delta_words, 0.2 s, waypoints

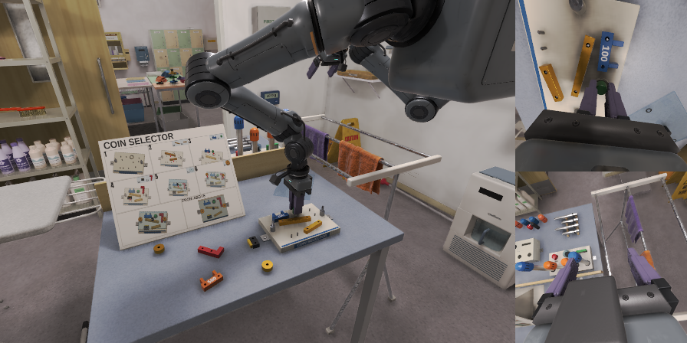R 259 128 1163, -27 72 64, 92 0 39, 94. L 117 500 728, 0 100 0, -37 0 93, 19. Base. Camera 547, -1 45 90, 100 2 0

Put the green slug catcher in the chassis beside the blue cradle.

R right 0 L down 7 close 19 B500500500
